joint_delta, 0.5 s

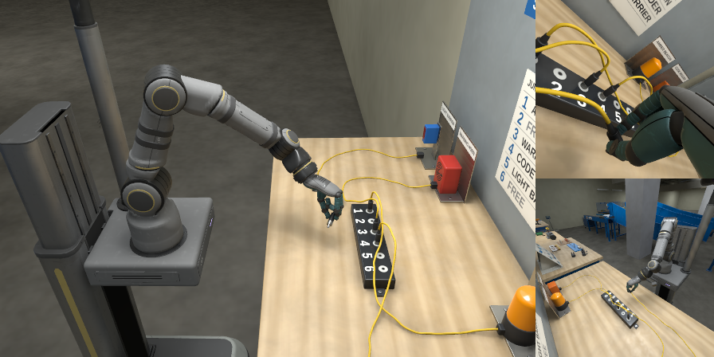R joints 0 12 15 119 105 -39 -79, 512 9 93, 13 -17 -98, 84 -51 20, 3, tips 13 28 104, 14 50 106, 5 37 54. Torso joints 524. Base. Camera 416 -850 773, -6 83 -55, 100 4 -4

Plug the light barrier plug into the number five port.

R520449463562374575809497t501507498i501493498m500500500 B500500500
